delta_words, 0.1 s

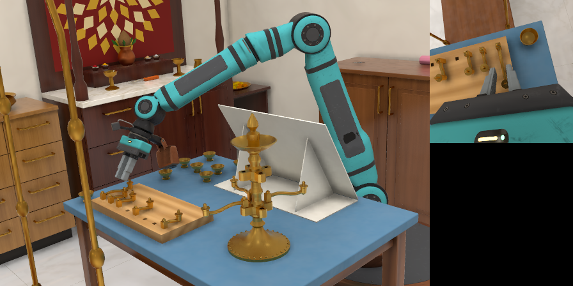R -327 562 1565, -43 82 -39, -67 0 74, 22. Base. Camera 642, -2 29 96, 100 7 0

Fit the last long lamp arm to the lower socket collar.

R right 0 tipaway 0 B500500500
